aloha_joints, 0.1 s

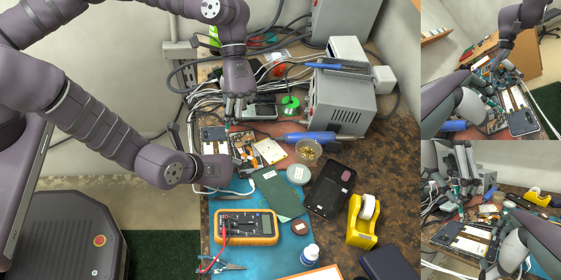R joints -38 47 -28 115 -36 -22 67, 638 16 794, 1 50 -87, 100 0 1, 36, tips 15 6 129, 15 78 130, 7 35 80, -9 32 70, -22 32 63. L joints 32 62 70 74 -39 65 -49, 677 113 880, -6 -11 -99, -20 98 -10, 3, tips 15 -33 139, 24 -49 140, 7 -53 141, -9 -29 61, -22 -33 54. Torso joints 423. Camera 605 -506 1549, 3 63 -78, 100 -4 1
[0.562, 1.074, 1.226, 1.299, -0.684, 1.139, -0.851, 0.03, 0.015, -0.033, 0.139, 0.024, -0.049, 0.140, 0.007, -0.053, 0.141, -0.009, -0.029, 0.061, -0.022, -0.033, 0.054, -0.659, 0.824, -0.490, 2.004, -0.629, -0.385, 1.163, 0.31, 0.015, 0.006, 0.129, 0.015, 0.078, 0.130, 0.007, 0.035, 0.080, -0.009, 0.032, 0.070, -0.022, 0.032, 0.063, 0.423]

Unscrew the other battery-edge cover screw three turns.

[0.610, 0.919, 1.110, 1.529, -0.707, 0.818, -0.546, 0.00, 0.016, -0.041, 0.137, 0.023, -0.046, 0.138, 0.006, -0.048, 0.138, -0.009, -0.029, 0.061, -0.022, -0.033, 0.055, -0.655, 0.826, -0.485, 2.003, -0.634, -0.379, 1.168, 0.32, 0.015, 0.005, 0.130, 0.015, 0.078, 0.131, 0.007, 0.035, 0.080, -0.009, 0.032, 0.071, -0.022, 0.032, 0.063, 0.422]
